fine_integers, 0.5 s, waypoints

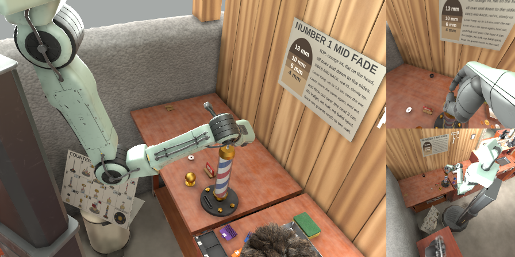R 482 -283 1093, 26 42 -87, 84 -54 0, 2, tips 22 41 128, 24 70 131, 8 53 82, -13 50 73. Base. Camera -323 -575 1836, 68 37 -64, 51 -86 5
48205,-28338,109341,-24686,-13531,-6551,157,2235,4068,12810,2418,6985,13093,814,5286,8167,-1345,5004,7261,0,0,0

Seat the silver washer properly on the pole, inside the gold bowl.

47134,-28888,109838,-24683,-13529,-6554,58,2236,4265,12713,2418,6685,12993,813,5292,8187,-1344,5022,7187,10,6,4
